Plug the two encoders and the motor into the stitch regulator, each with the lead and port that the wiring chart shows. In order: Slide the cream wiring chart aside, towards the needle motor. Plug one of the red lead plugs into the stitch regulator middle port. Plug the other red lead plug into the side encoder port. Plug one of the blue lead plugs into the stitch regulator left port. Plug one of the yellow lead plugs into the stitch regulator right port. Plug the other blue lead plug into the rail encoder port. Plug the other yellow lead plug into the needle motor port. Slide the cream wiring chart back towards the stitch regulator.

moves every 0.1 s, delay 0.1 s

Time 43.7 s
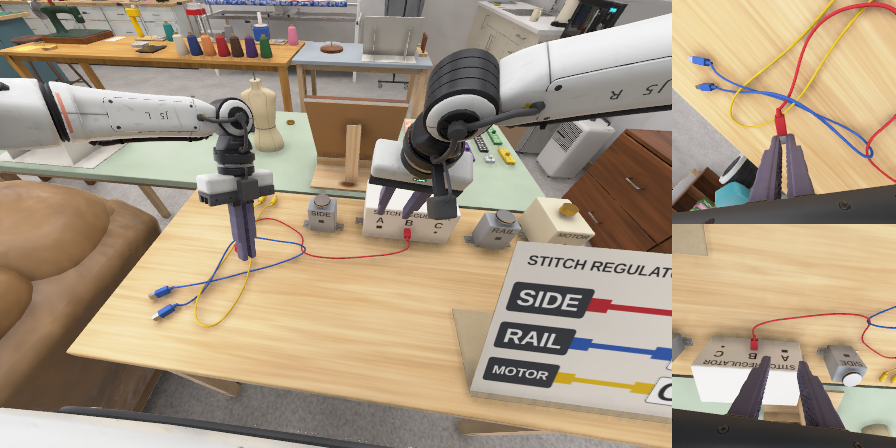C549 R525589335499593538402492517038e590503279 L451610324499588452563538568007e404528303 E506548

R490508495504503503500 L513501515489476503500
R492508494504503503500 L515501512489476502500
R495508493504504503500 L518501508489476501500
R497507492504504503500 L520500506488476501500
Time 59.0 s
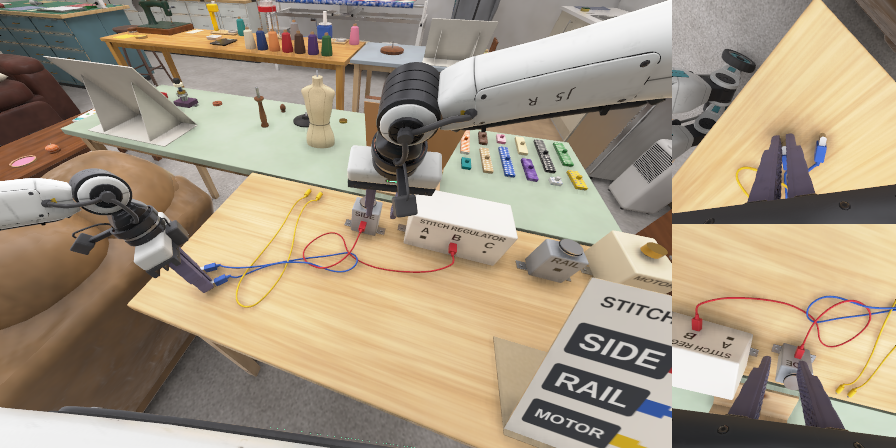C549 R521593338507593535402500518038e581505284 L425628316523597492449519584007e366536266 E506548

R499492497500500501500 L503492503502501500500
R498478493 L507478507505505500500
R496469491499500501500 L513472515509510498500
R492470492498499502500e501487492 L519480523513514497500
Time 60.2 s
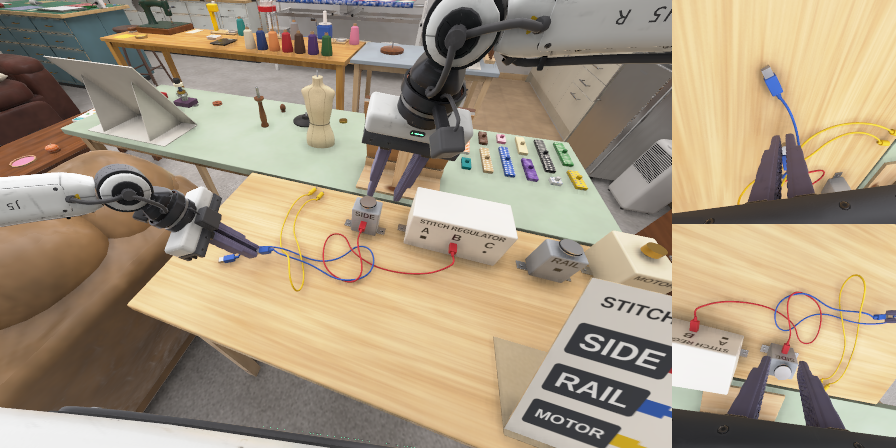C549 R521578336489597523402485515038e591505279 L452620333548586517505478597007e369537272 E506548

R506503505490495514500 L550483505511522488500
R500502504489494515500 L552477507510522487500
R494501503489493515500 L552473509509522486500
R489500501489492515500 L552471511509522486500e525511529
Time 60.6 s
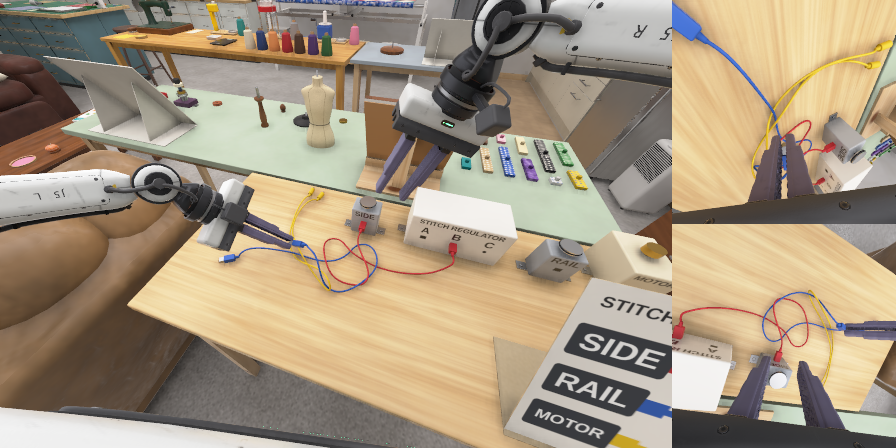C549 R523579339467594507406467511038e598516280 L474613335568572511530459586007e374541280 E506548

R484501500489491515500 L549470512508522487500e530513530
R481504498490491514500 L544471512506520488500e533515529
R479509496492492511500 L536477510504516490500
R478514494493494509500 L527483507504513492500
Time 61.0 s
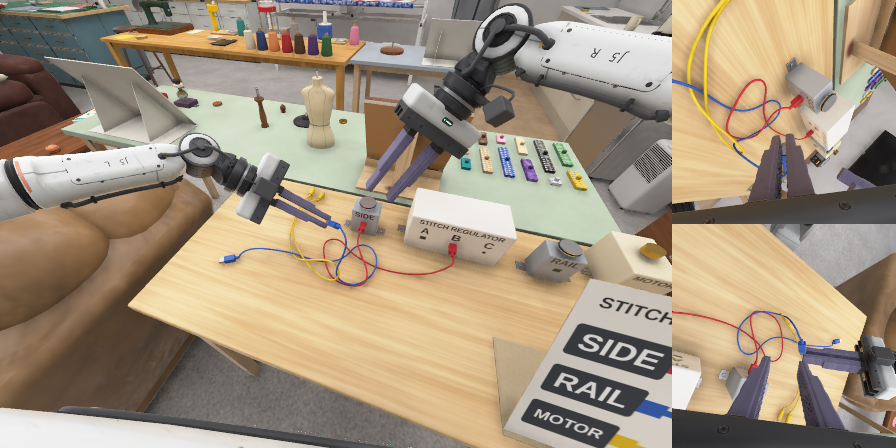C549 R516581338446583485416446505038e593529286 L497599341582556491547442567007e391548295 E506548

R480516494496496506500 L517488504503509494500
R483518494
R486517495
R489515495500500500500
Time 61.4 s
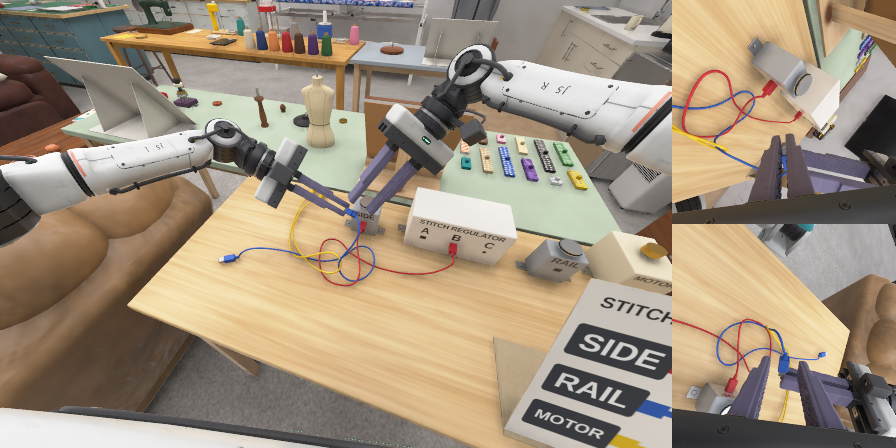C549 R508588336441578478420441504038e589534289 L503595342585551484549437560007e396550298 E506548

R492511497 L500500500
R494509498
R496506499
hold
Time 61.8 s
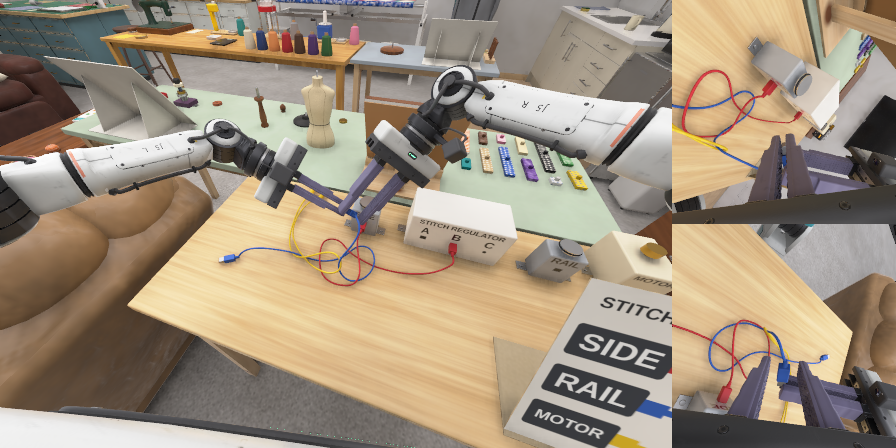C549 R504593335441578478420441504038e588536289 L503595342585551484549437560007e396550298 E506548

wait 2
R500499500500500500462
hold
R500500500
hold
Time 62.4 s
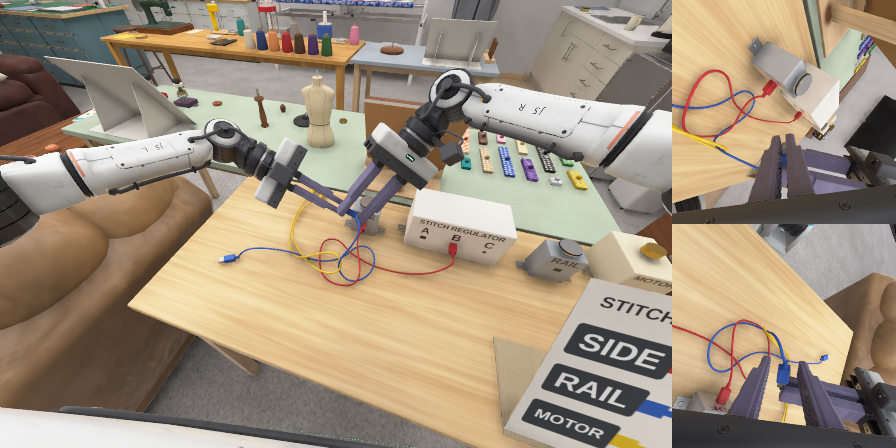C549 R504593335441578478420441504037e589536289 L503595342585551484549437560007e396550298 E506548

hold
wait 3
L500500500500500500520
hold
hold
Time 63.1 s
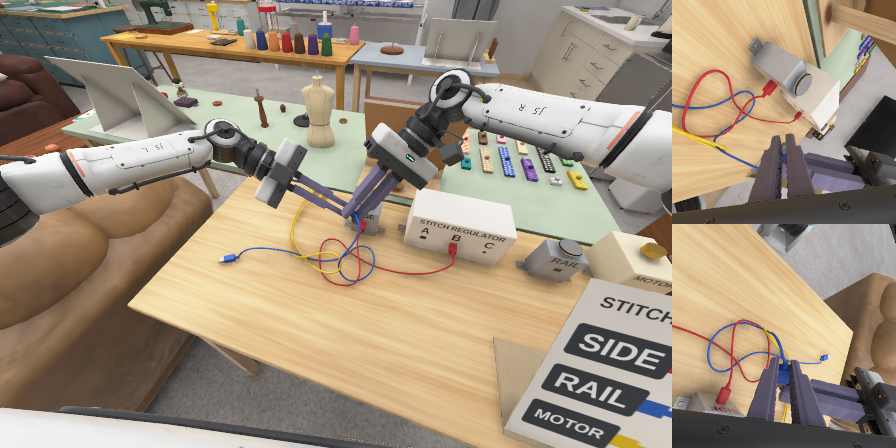C549 R504593335441578478420440504015e589537289 L503595342585551484549437560007e396550298 E506548

hold
hold
hold
L496498501
L488493502
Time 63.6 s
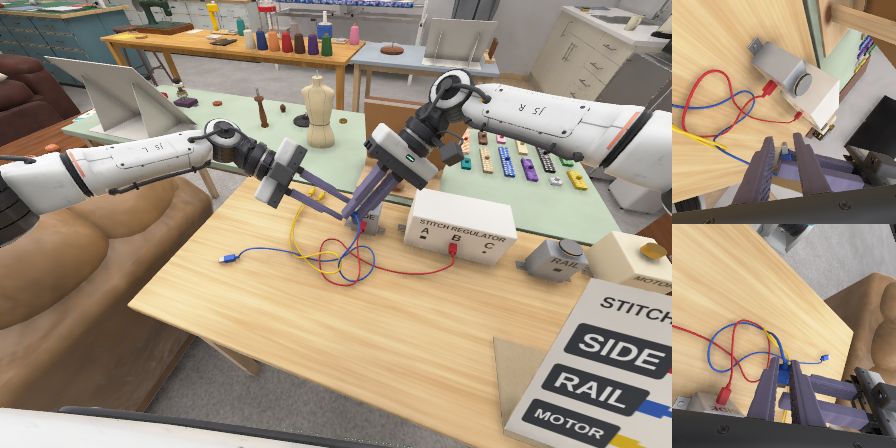C549 R504593335441578478420441504015e589537289 L503595342585551484549437560027e395550298 E506548

L480488504
L477486504
R509505498502502498500 L482489503
R524515496505507493500e524489487 L491495502
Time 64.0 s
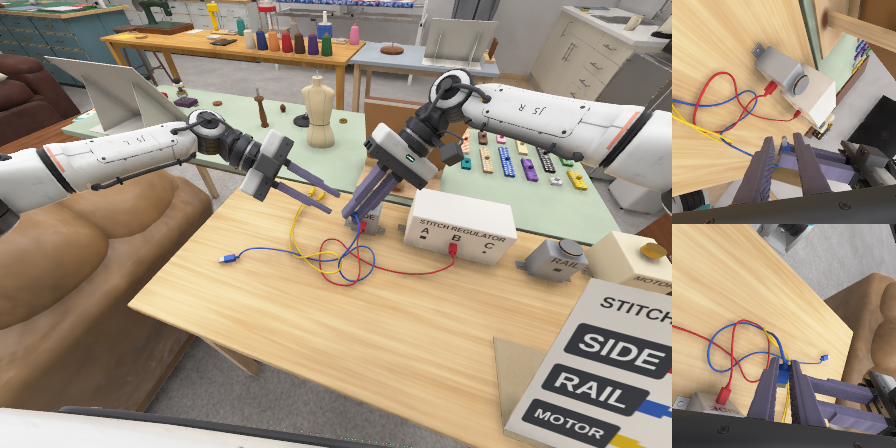C549 R504593335441578478420441504015e589537289 L496591344585551484549437560027e392548296 E506548

R538522495509511489500
R547524495511513485500
R549524498512514483500
R547522502513514482500
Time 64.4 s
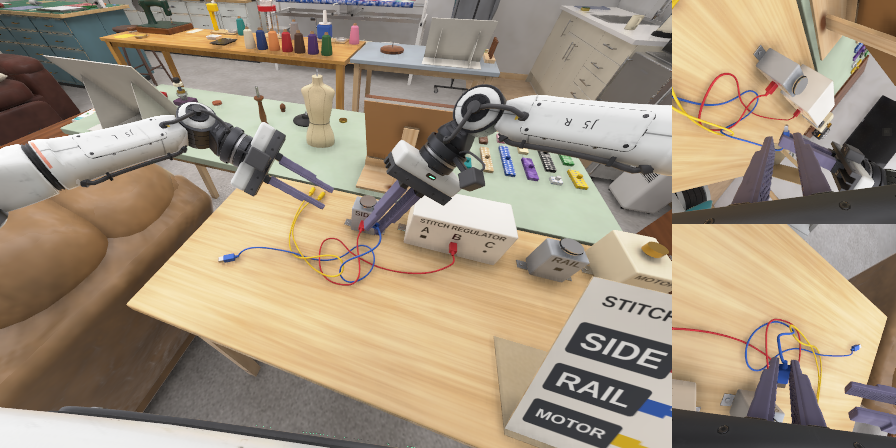C549 R519601333452588496412453510015e601530281 L494589344585551484549437560027e391547296 E506548

R544521505513513481500
R540520505513513480500
R535521504513512480500e492482502
R530522502512510479500
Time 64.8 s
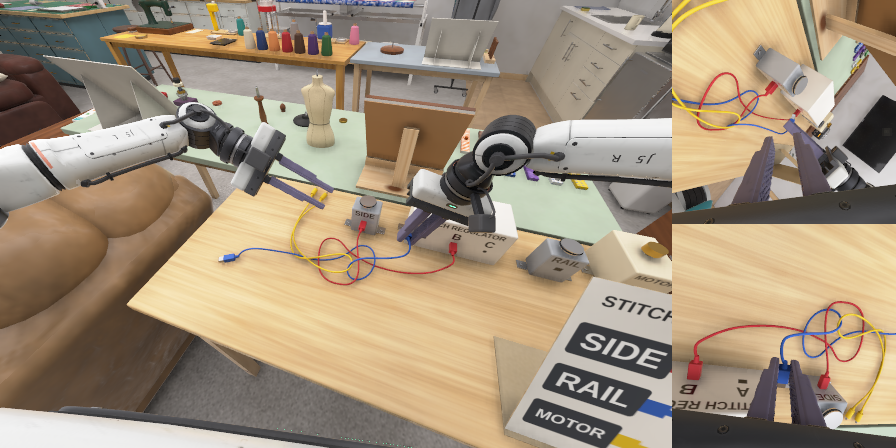C549 R538610334480596521405476522015e607523275 L494589344585551484549437560027e391547296 E506548

R522522500511508481500
R513520498509507485500
R505515498506504491500
R502507499502502496500
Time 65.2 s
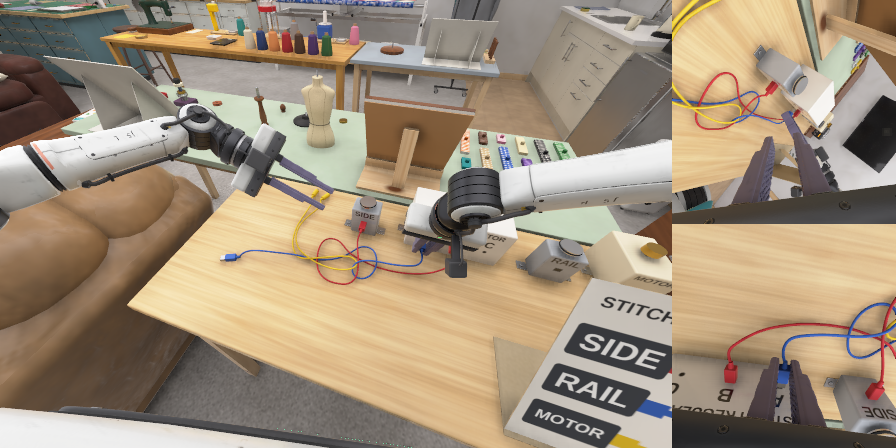C549 R548620334509592537405497532015e600520280 L494589344585551484549437560027e391547296 E506548

hold
hold
hold
R501499504
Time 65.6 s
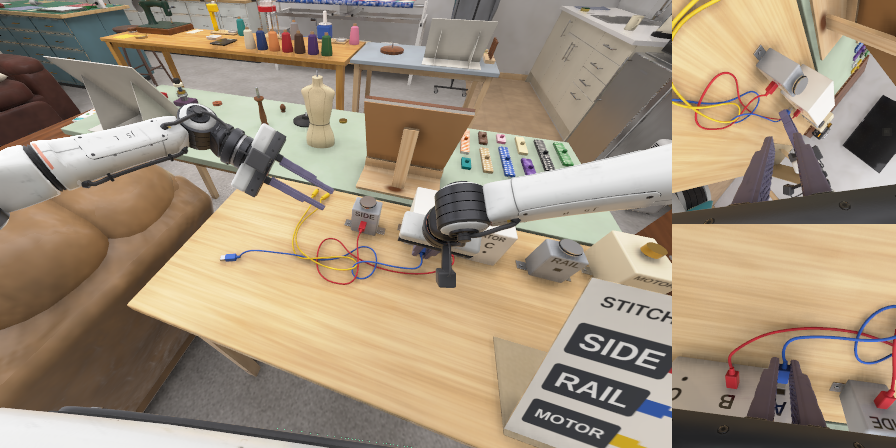C549 R548622333513591538406500533015e598521282 L494589344585551484549437560027e391547296 E506548

R502499507
R502499506
R501500504
R501500504
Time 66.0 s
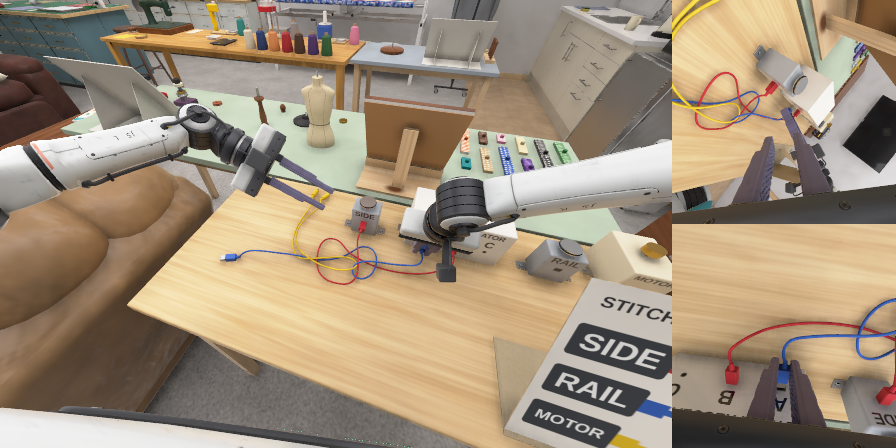C549 R549622335513591538406500533015e598521282 L494589344585551484549437560027e391547296 E506548

R502500505
R502500506
R502499506
R502499505
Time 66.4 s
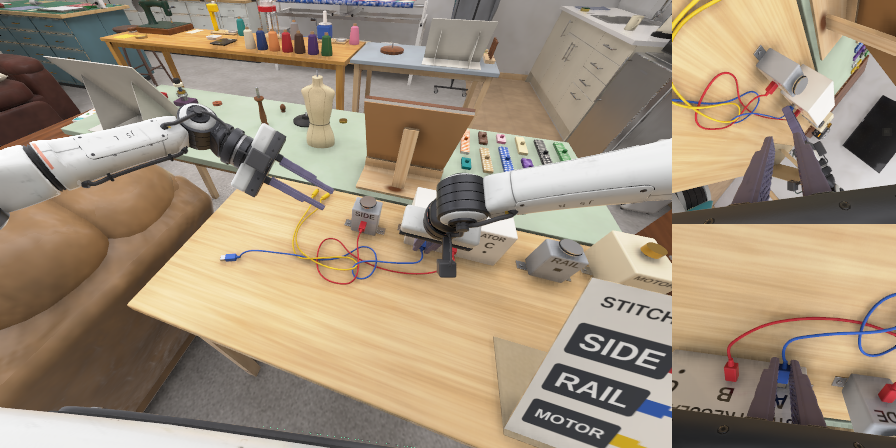C549 R549622337513592538406500533015e598522282 L494589344585551484549437560027e391547296 E506548

hold
hold
hold
R501499504
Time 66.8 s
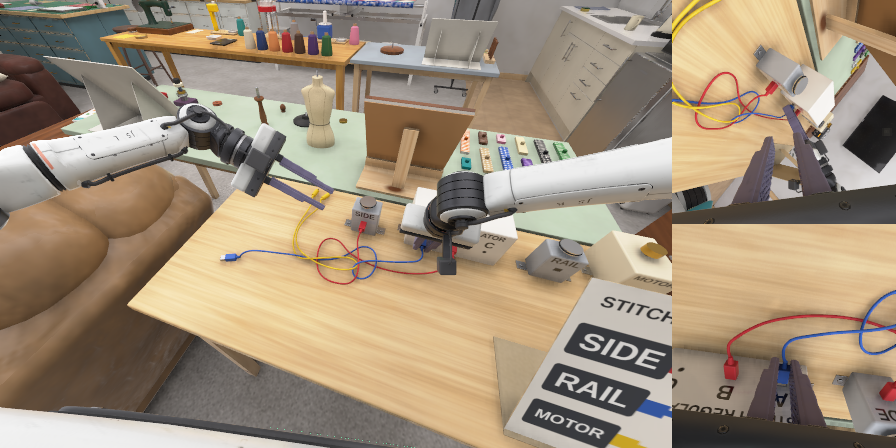C549 R550622338513592538406500533015e598522282 L494589344585551484549437560027e391547296 E506548

R502499506
R503499508
R503499509e502505500
R504499510e503508500
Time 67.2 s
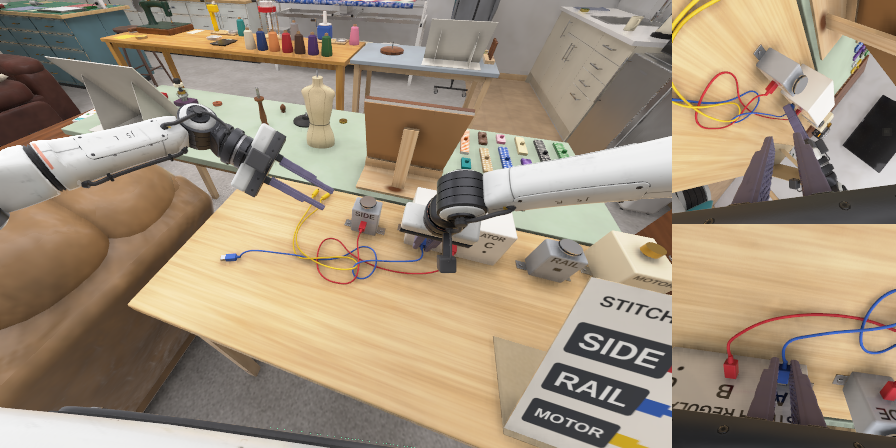C549 R550622339513592537406500533015e598522282 L494589344585551484549437560027e391547296 E506548

R504499511e503508500
R504500511
hold
hold
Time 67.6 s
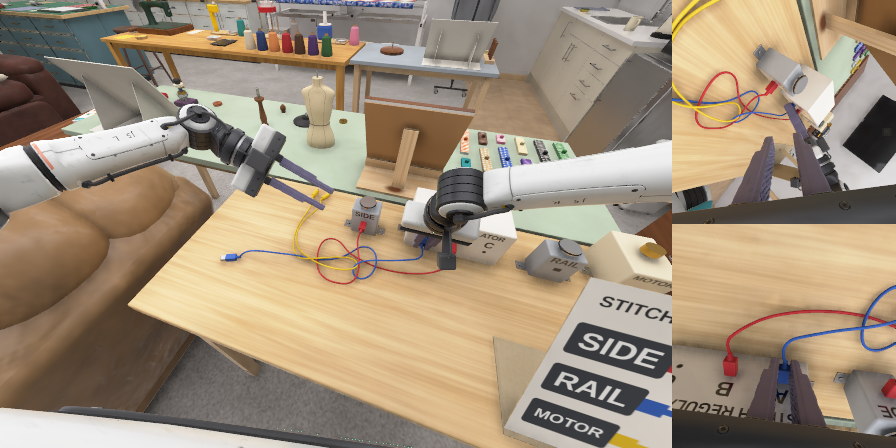C549 R550622340513592537406500533015e599525282 L494589344585551484549437560027e391547296 E506548

R502499504
R501499500
R500499498
R499499497
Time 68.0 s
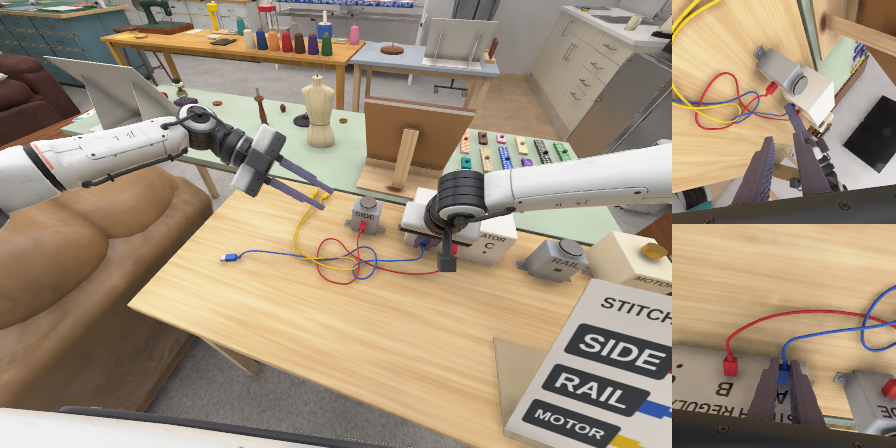C549 R550622339513592538406500533015e599524281 L494589344585551484549437560027e391547295 E506548

hold
hold
R499499497500500500513
hold
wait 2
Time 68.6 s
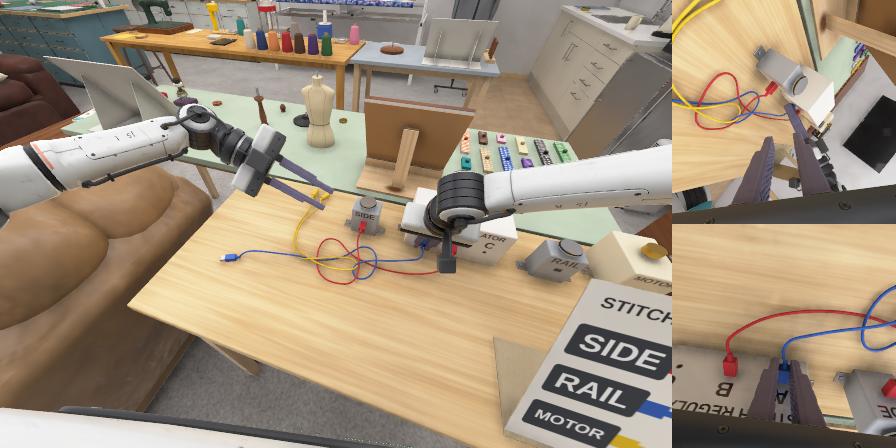C549 R550622339513591538406500533020e599525281 L494589344585551484549437560027e391547295 E506548

hold
hold
R500495498
R498484495
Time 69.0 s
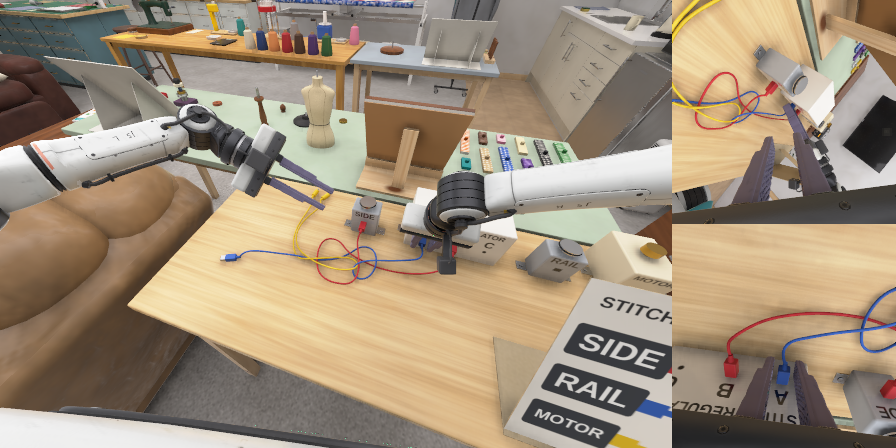C549 R550621338513591538406500533028e600524281 L494589344585551484549437560027e391547296 E506548

R498475488499498500500
R499471478496494501500
R506468476491489502500
R517465480487484502500
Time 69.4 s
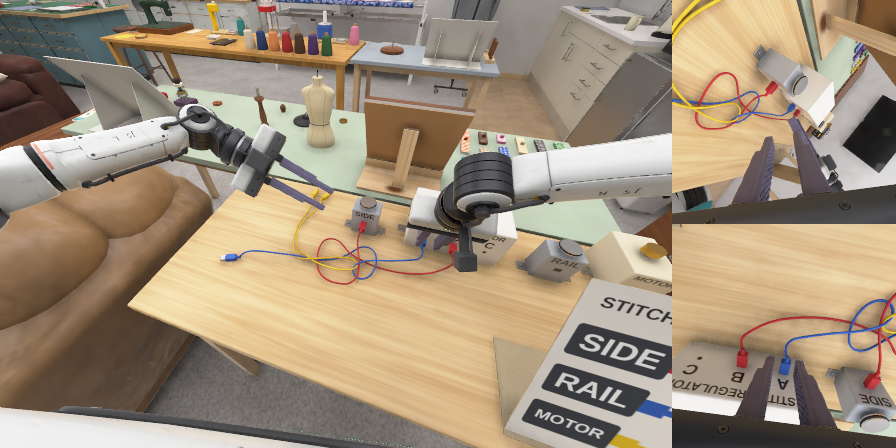C549 R550611332510593536404500527028e603519277 L494589344585551484549437560027e391547296 E506548

R522463494486482502500
R522461513487482501500
R515467525487483500500
R506478529487484500500
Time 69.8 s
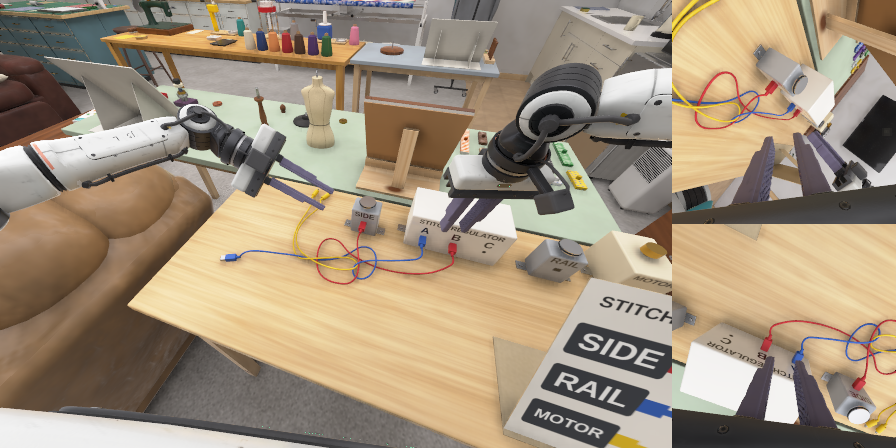C549 R559593334500599516400500498028e610514269 L494589344585551484549437560027e391547296 E506548

R500489523491488499500
R499497511
R500500502500499499500
R501500500
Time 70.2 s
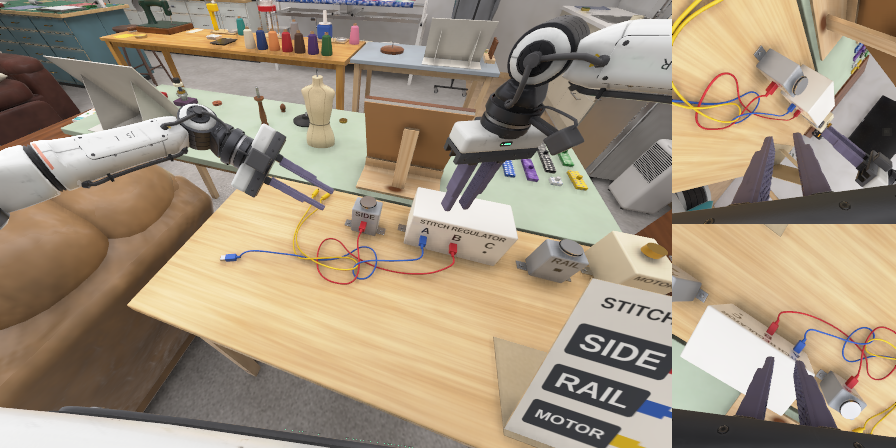C549 R559590340499600507401500487028e604515275 L494589344585551484549437560027e391547296 E506548

hold
hold
B500500497
B500500487
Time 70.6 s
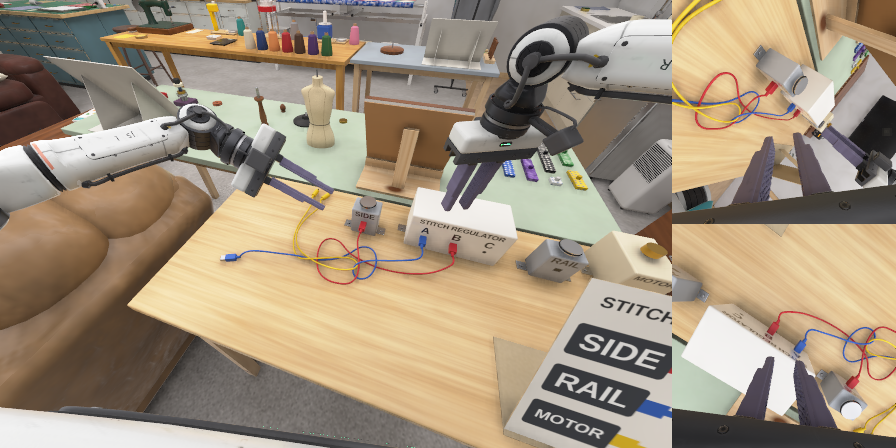C549 R559590340499600508401500487028e604515275 L494589344585551484549437560027e391547296 E506548

B500500472
R502500499 B500500458
L502500500 B500500447
B500500438
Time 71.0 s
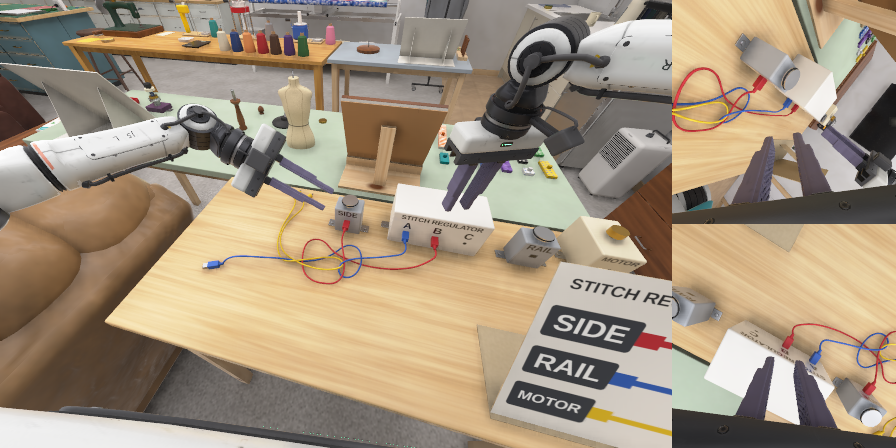C549 R559590339499600508401500488028e603515277 L494589344585551484549437560027e389547293 E506548

L501500500 B500500432
B500500428
B500500428
B500500430
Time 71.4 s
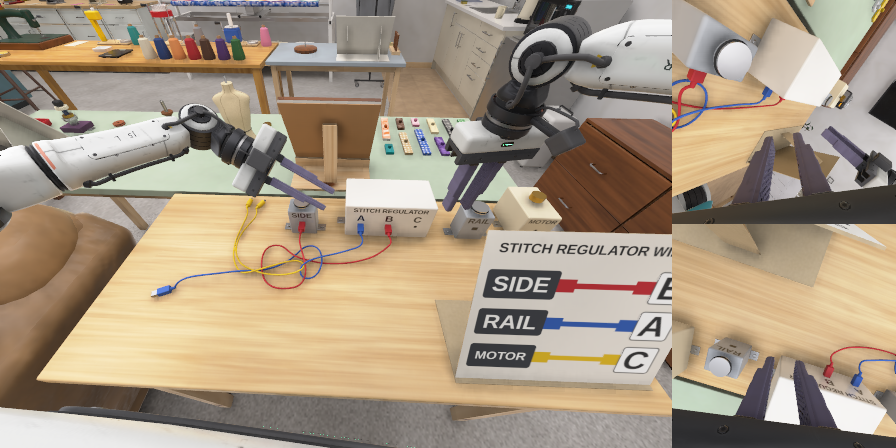C549 R559590339499600508401500487028e603515277 L494589344585551484549437560027e389547293 E506548

R500500500 B500500436
B500500445
B500500456
B500500468
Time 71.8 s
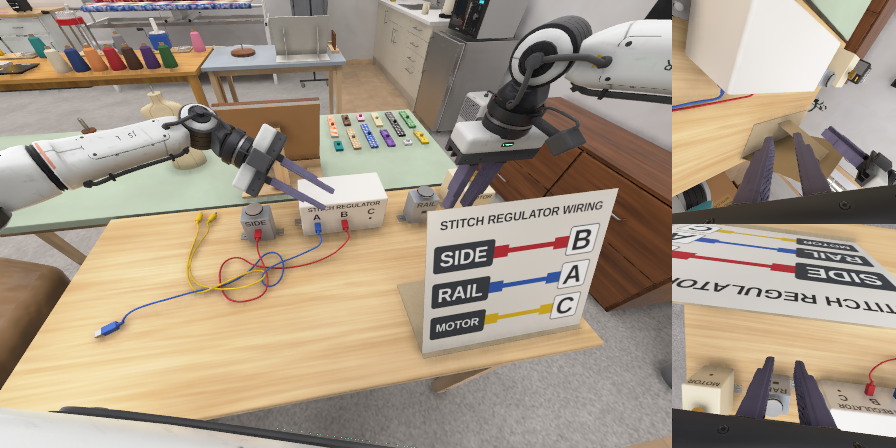C549 R559590340499600508401500487028e603515276 L494589344585551484549437560027e390547294 E506548

R499500500 L499500500 B500500482
hold
R498500501 L498500500
hold
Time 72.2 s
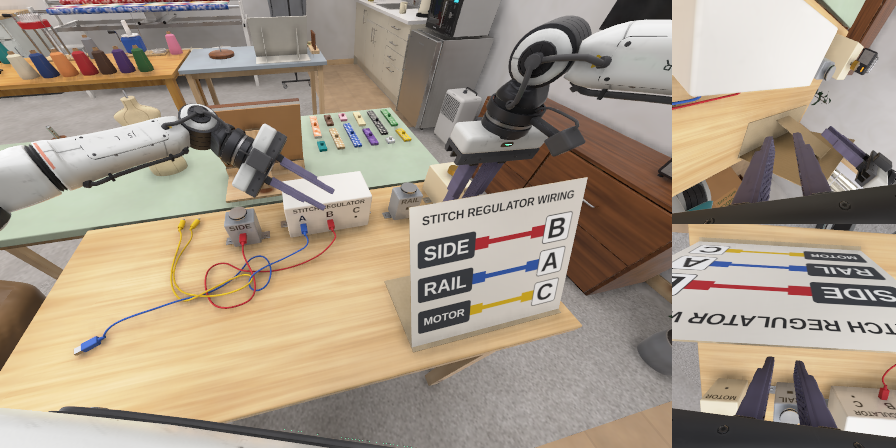C549 R559590340499600508401500487028e604515274 L494589344585551484549437560027e391547296 E506548

hold
hold
R500500500 L482498499500502503495
L462498498500504507500
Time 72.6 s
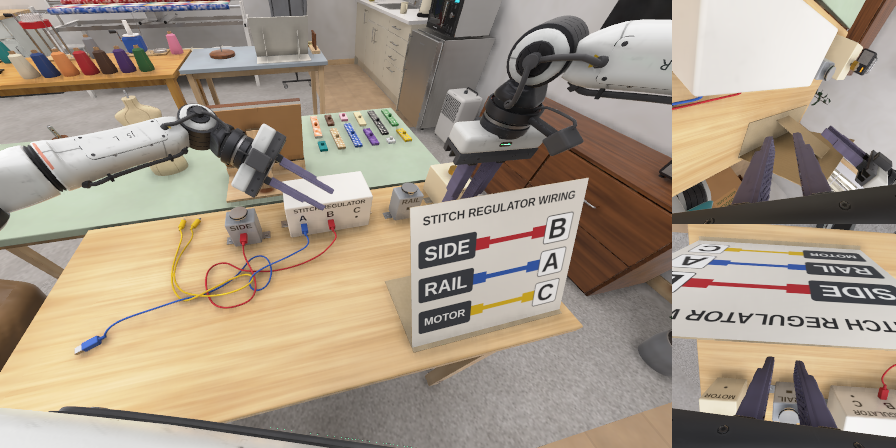C549 R559590340499600508401500487028e604515275 L493589344584551483550437560027e391547296 E506548

L448503493501507512500
L442511487502510517500
L440515486504513520500
L440516489507515521500
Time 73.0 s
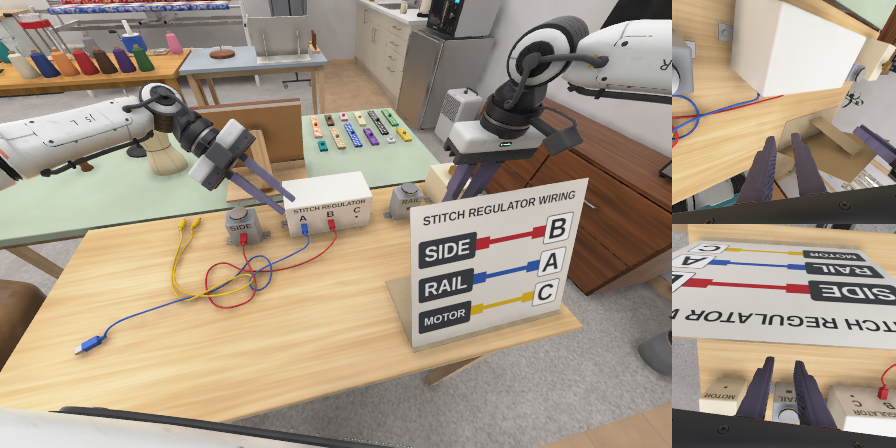C549 R559590340499600508401500487028e604515275 L467592340567570475571449549022e385541291 E506548

L440512497509516521500
L441505506511517521500
L441498516513517519500e503480502
L442493524514517517500
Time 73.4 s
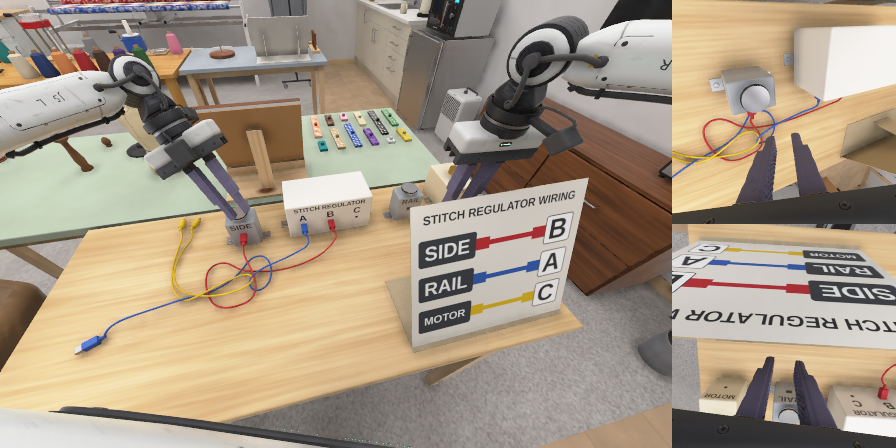C549 R559590340499600508401500487028e604515275 L444595341541588475590465525022e384537290 E506548

L443491528515518516500
L445492530516518515500
L447499529518518513500
L450510527518518511500
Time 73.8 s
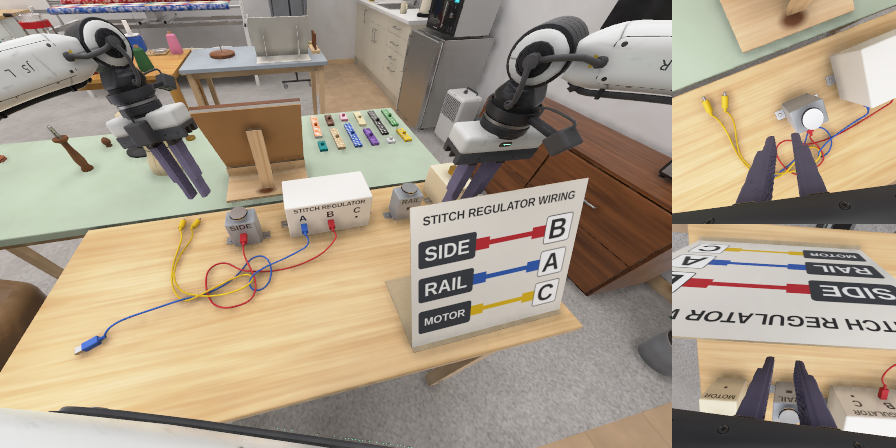C549 R559590340499600508401500487028e604515275 L420592353516598490598484495022e384530290 E506548

L458527521516516508500
L467541515512513505500
L478545510509509503500
L487543506506505502500
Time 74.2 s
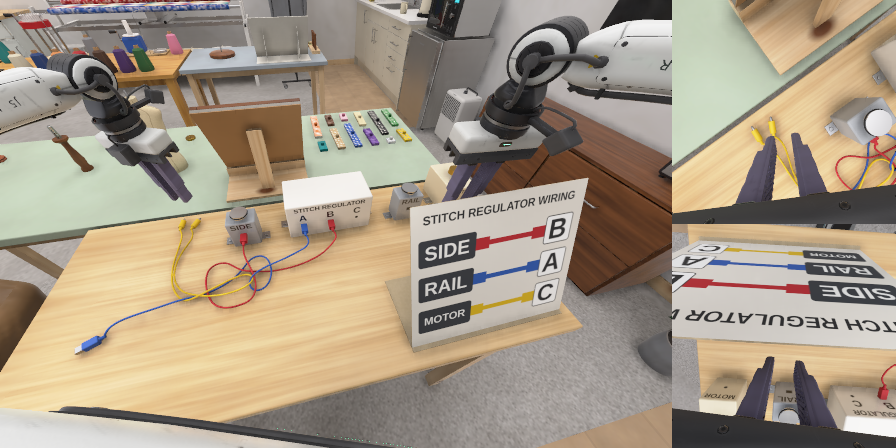C549 R559590340499600508401500487028e604515275 L403605362506599508596497471022e378534284 E506548

L492538503504503501500
L495531502502502501500
L497517501
hold
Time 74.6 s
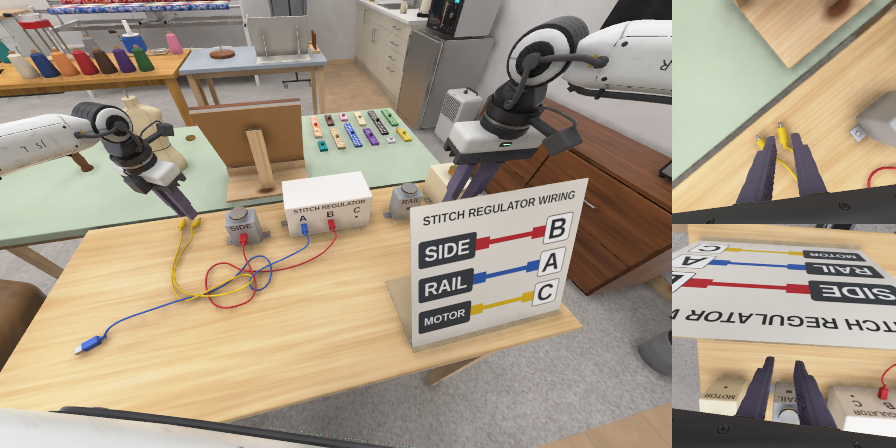C549 R559590340499600508401500487028e604515275 L400620363505599513594500466022e377540283 E506548

L500500500
hold
L500502500500499500500
L500510501500494500500e501499501
L500517501500490500500
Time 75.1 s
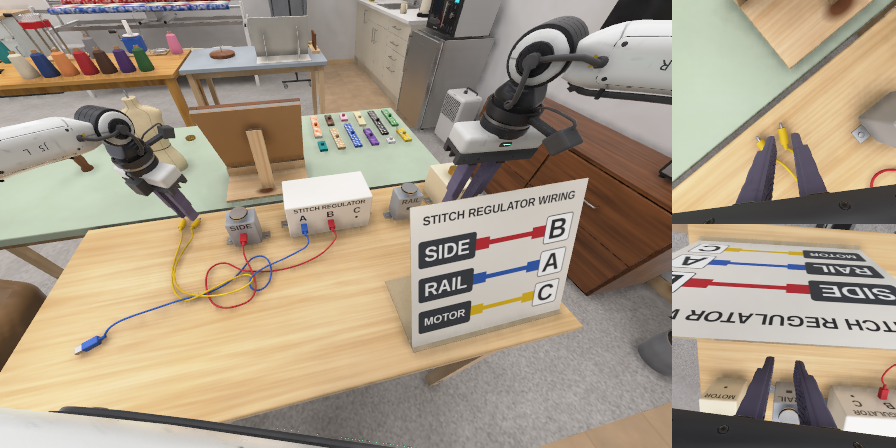C549 R559590340499600508401500487028e604515275 L400621363505599513594500467022e377541283 E506548

L500518501
L500516500500498500500
L500510500
L500506500
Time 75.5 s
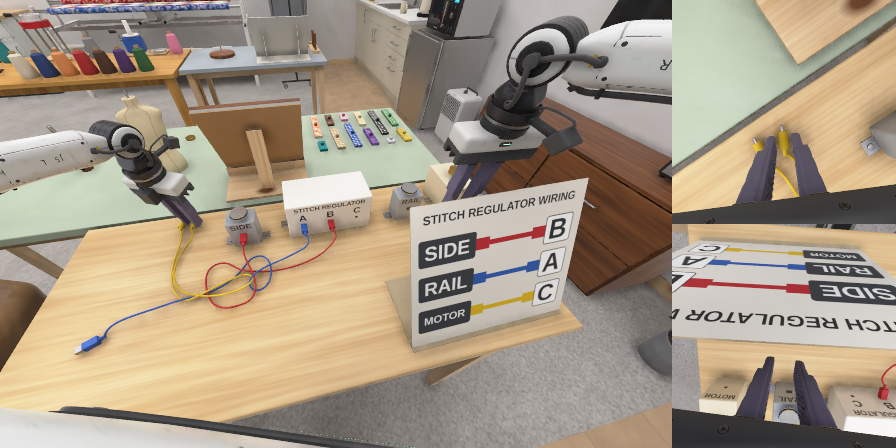C549 R559590340499600508401500487028e604515275 L400628363503599513597500476022e378542284 E506548

hold
hold
hold
L500500500501500500478
hold
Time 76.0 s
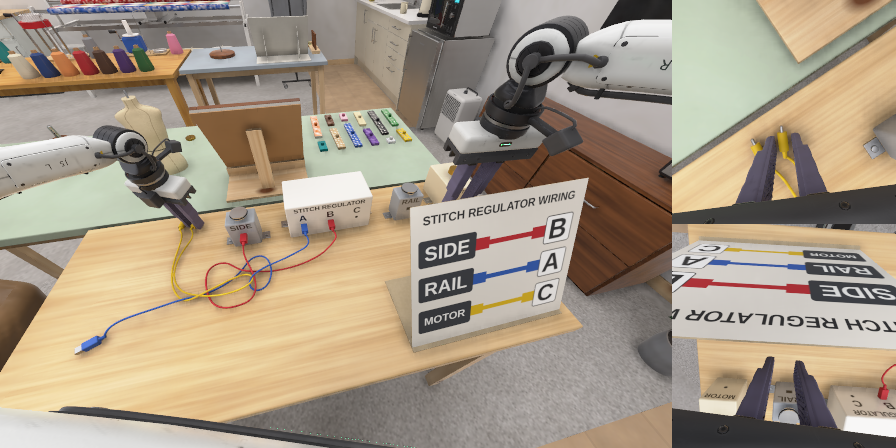C549 R559590340499600508401500487028e604515275 L400630363503599513597500476022e378543284 E506548

L499500500500500500500
hold
hold
hold
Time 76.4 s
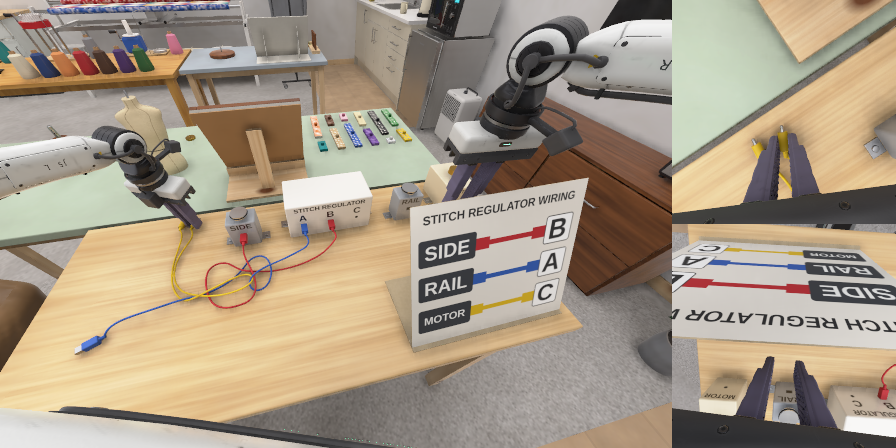C549 R559590340499600508401500487028e604515275 L399630363503599514597500476013e378543284 E506548

L503490499500499500500
L507473497500498500500
L512459491500496500500
L517454482499494500500
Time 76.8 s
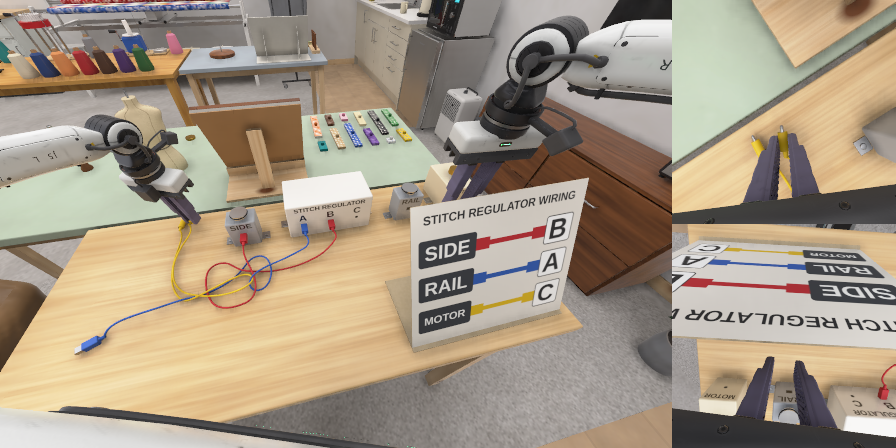C549 R559590340499600508401500487028e604515275 L402622362503599515598500478013e377541283 E506548

L522461471499491500500
L529474460499489500500
L536486456499488499500
L542494458499487499500e496495493
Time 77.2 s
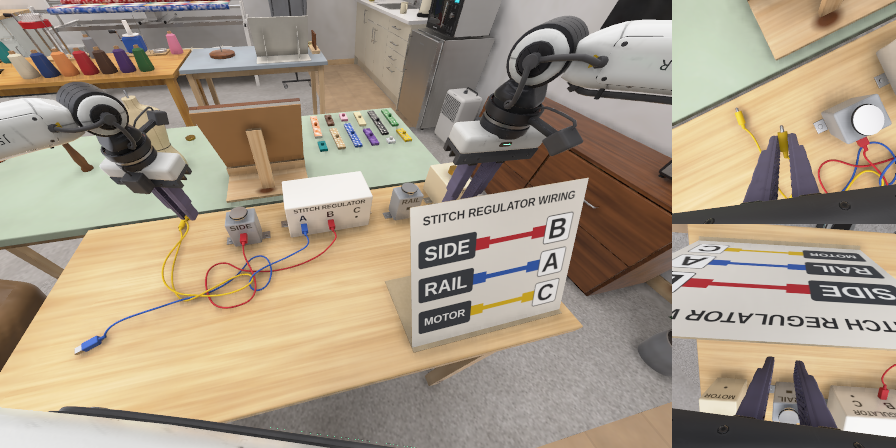C549 R559590340499600508401500487028e604515275 L412607349501599515600501492013e372536276 E506548

L548497465499488500500e505493507
L554496473498490500500e514492520
L558494482498492499500
L560493490499494499500
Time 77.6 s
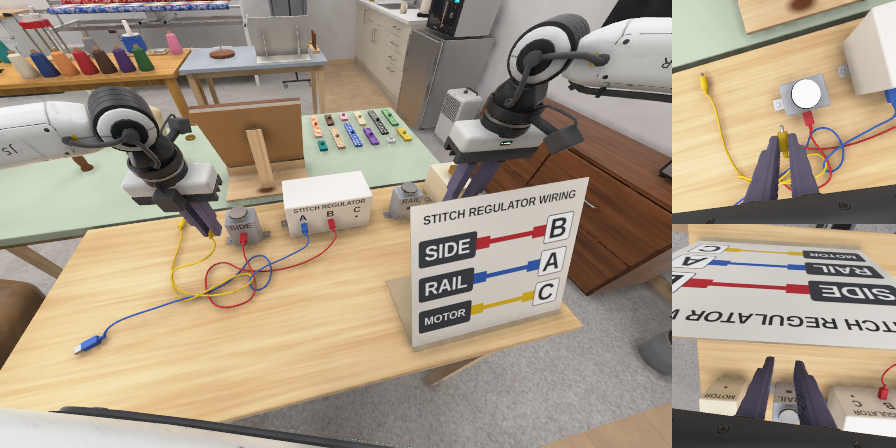C549 R559589340499600508401500487028e604515275 L434604335498599514600501509013e373532278 E506548

L561491497500495499500
L560489503500496500500
L560491508500497500500
L559496511500497499500e551492531
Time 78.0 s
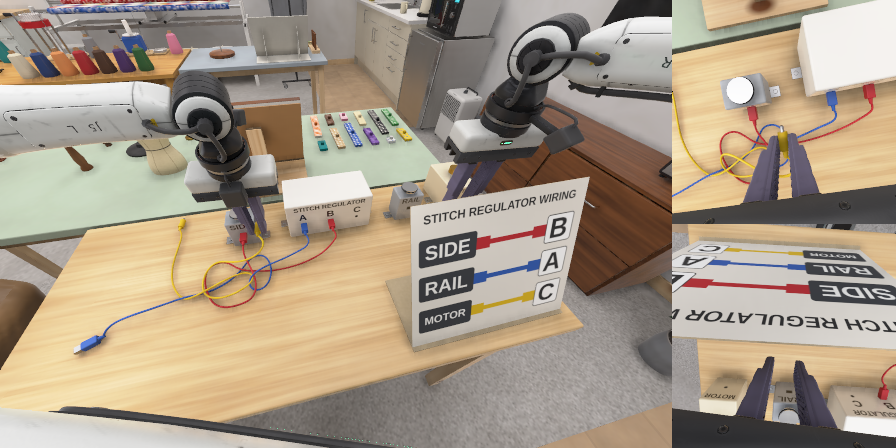C549 R559589340499600508401500487028e604515275 L460600334497599514599501516013e390529294 E506548

L558502514
L556509517501499499500
L553517519
L550522520
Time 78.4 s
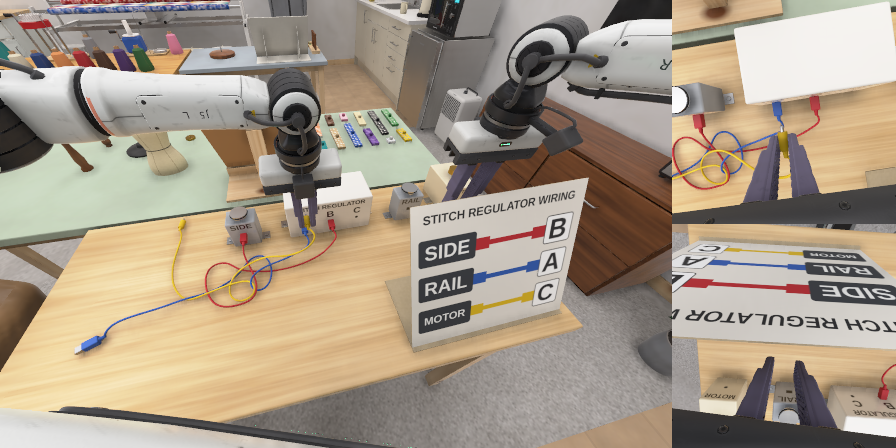C549 R559590340499600508401500487028e604515275 L488604341497599513598501519013e419529308 E506548

L545524519501499499500
L538523517
L531521515
L526520514
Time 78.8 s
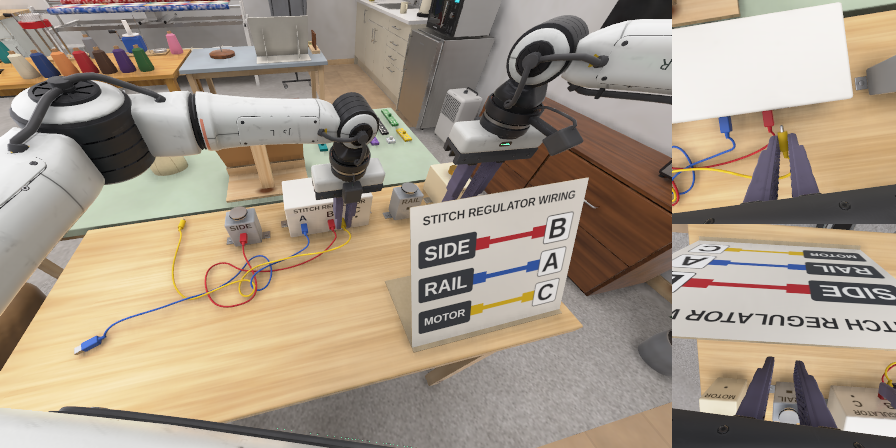C549 R559590340499600508401500487028e604515275 L504612347497599513598500520013e435534310 E506548

L521517512
L517514510
L511510507
L505505503
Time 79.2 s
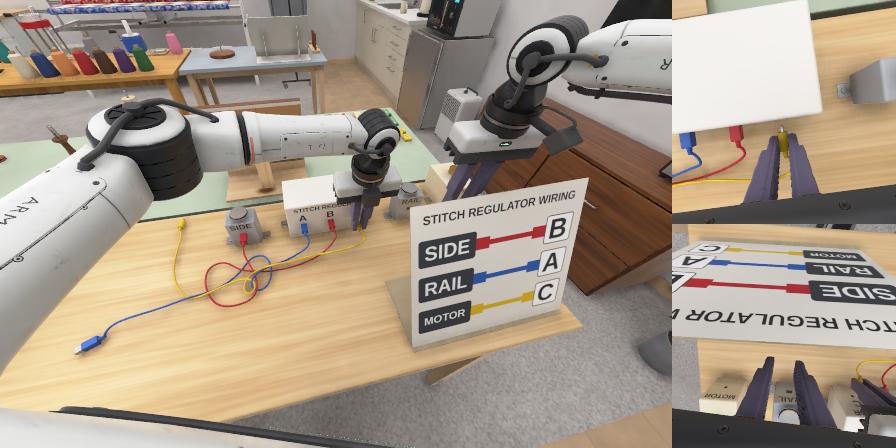C549 R559590340499600508401500487028e604515275 L513619351497599514598500520013e447540310 E506548

hold
hold
hold
hold
L499500504
